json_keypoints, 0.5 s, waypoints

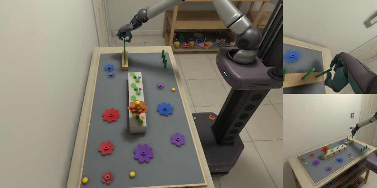R 673 -340 139, 7 -4 -100, 86 -51 8, 7, tips 17 31 106, 18 63 108, 6 43 73, -10 40 65, -21 39 59. Base. Camera 646 812 819, -6 -69 -72, -100 6 2
{"arm": {"points": [664.7, -335.7, 258.9, 661.5, -333.6, 138.2, 684.8, -347.3, 140.4], "thumb": [17.4, 30.7, 105.7], "index": [17.9, 62.6, 107.5], "middle": [6.3, 43.1, 73.4], "ring": [-9.6, 40.3, 65.3], "little": [-21.0, 39.1, 58.5]}, "base": [0.0, 0.0, 0.000]}

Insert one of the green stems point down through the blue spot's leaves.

{"arm": {"points": [664.8, -335.7, 257.2, 664.2, -335.1, 136.8, 682.4, -345.9, 138.5], "thumb": [17.4, 35.6, 106.4], "index": [17.9, 58.8, 108.1], "middle": [6.4, 43.2, 74.6], "ring": [-9.6, 40.3, 66.5], "little": [-20.9, 39.2, 59.8]}, "base": [-0.1, 0.1, 0.000]}
